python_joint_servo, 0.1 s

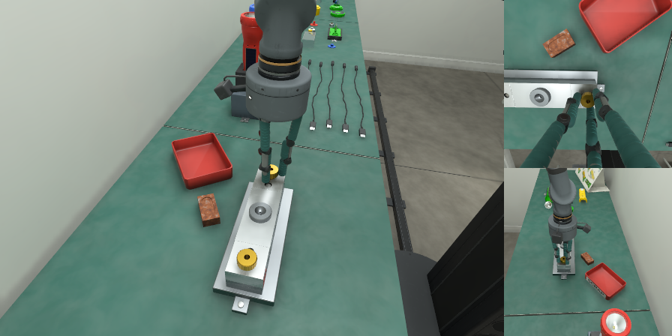R joints -15 -2 54 115 -4 13 150, 529 136 84, 0 0 -100, 70 -72 0, 29. Torso joints 863. Camera 472 563 462, 16 -73 -66, -97 -24 2
arm.servo_j([-0.260, -0.035, 0.942, 2.004, -0.063, 0.232, 2.610])
arm.gripper.move(0.029)
torso.move(0.863)

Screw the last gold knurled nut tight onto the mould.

arm.servo_j([-0.262, -0.030, 0.942, 2.002, -0.057, 0.236, 2.632])
arm.gripper.move(0.020)
